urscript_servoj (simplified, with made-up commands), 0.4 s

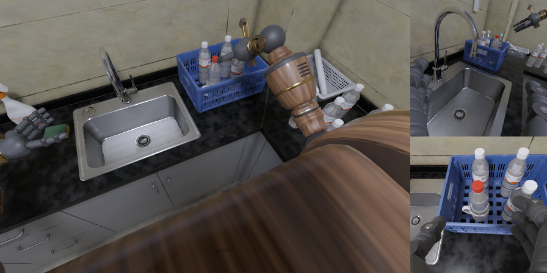R joints 24 33 97 36 -71 88, 704 -412 1124, 75 7 -66, 10 -100 1, 91, tips 0 -55 145, 23 53 147, 0 53 147, -23 54 146. L joints 31 25 52 108 -81 3, 683 274 1066, 40 -91 -7, -91 -41 11, 126, tips 0 76 145, 23 -74 147, 0 -74 147, -23 -74 147. Torso joints 883. Camera 115 -29 1594, 50 -23 -83, -41 -91 0
right: servoj([0.4138, 0.5788, 1.6899, 0.6226, -1.2381, 1.5425])
right: rq_move(71)
right: set_thumb([0.000, -0.055, 0.145])
right: set_index([0.023, 0.053, 0.147])
right: set_middle([0.000, 0.053, 0.147])
right: set_ring([-0.023, 0.054, 0.146])
left: servoj([0.5445, 0.4356, 0.9119, 1.8805, -1.4152, 0.0597])
left: rq_move(0)
left: set_thumb([0.000, 0.076, 0.145])
left: set_index([0.023, -0.074, 0.147])
left: set_middle([0.000, -0.074, 0.147])
left: set_ring([-0.023, -0.074, 0.147])
set_torso([0.883])

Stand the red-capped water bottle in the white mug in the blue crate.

right: servoj([0.4168, 0.5761, 1.6846, 0.6226, -1.2380, 1.5373])
right: rq_move(70)
right: set_index([0.023, 0.054, 0.147])
right: set_middle([0.000, 0.054, 0.147])
left: servoj([0.5464, 0.4354, 0.9081, 1.8800, -1.4144, 0.0593])
